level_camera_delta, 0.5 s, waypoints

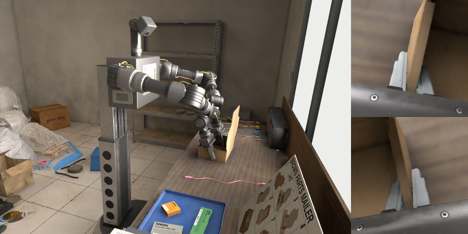R 231 581 1194, 37 91 -17, -40 0 -91, 9. L 328 589 1402, 38 91 -16, -40 0 -91, 9. Base. Camera 611, 1 29 96, 100 -3 0

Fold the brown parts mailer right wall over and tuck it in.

R502519500500500500498 L501512500497500494498 B500500500
